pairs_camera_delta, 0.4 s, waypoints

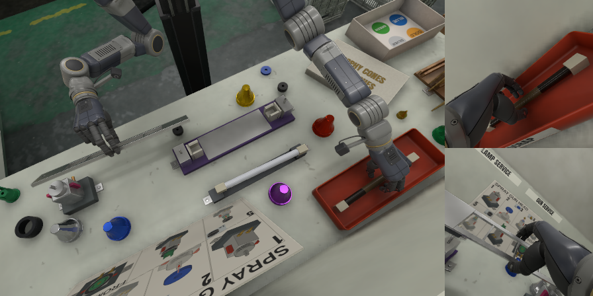R -288 -4 599, 36 85 38, 28 29 -91, 56, tips 15 11 124, 24 82 126, 6 81 125, -11 43 56, -22 42 51. L 464 98 663, 28 51 82, -48 -66 58, 30, tips 15 -23 124, 24 -68 125, 7 -68 125, -10 -41 64, -22 -39 59. Base. Camera 697, -5 -40 -92

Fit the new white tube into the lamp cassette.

R: position x=+0 y=-1 z=-1 rotation rx=-0.1 ry=+0.1 rz=+0.0 grip=-15 thumb thumb_x=+1 thumb_y=+17 thumb_z=-2 index index_x=+0 index_y=-5 index_z=-1 middle middle_x=+0 middle_y=-7 middle_z=-1 ring ring_x=+0 ring_y=+0 ring_z=+0 little little_x=+0 little_y=+0 little_z=+0 | L: position x=-8 y=-27 z=-57 rotation rx=-1.3 ry=+0.6 rz=+0.5 grip=-2 thumb thumb_x=+0 thumb_y=-1 thumb_z=+0 index index_x=+0 index_y=+0 index_z=+0 middle middle_x=+0 middle_y=-1 middle_z=+0 ring ring_x=+0 ring_y=+1 ring_z=+2 little little_x=+0 little_y=+0 little_z=+0 | base forward=+0 left=+0 turn_left=+0.0
